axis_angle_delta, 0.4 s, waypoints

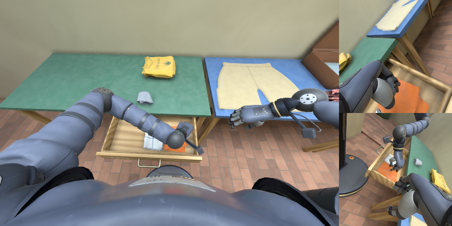R 351 -305 932, 0 -1 -100, 9 100 -1, 44, tips 14 18 124, 21 76 125, 4 76 125, -13 77 122, -28 79 109. L 355 -81 786, 3 -4 -100, -88 48 -4, 0, tips 21 -44 80, 18 -47 124, 6 -43 75, -10 -40 66, -23 -38 59. Base. Head 3 58. Camera 119 4 1400, 53 3 -85, 5 -100 0

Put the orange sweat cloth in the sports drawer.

right position: 0.0 0.0 0.0; gripper: 4.4; thumb: 0.0 0.0 0.0; index: 0.0 0.0 0.0; ring: 0.0 0.0 0.0; little: 0.0 0.0 0.0
left position: -0.2 -0.8 -0.9; rotation: 0.04 0.09 1.00 28.2; thumb: 0.0 0.0 0.0; index: -0.1 -0.1 0.0; middle: 0.0 0.0 0.0; ring: 0.0 0.0 0.0; little: 0.0 0.0 0.0
base: 0.0 0.0 0.0
head: -0.2 0.0
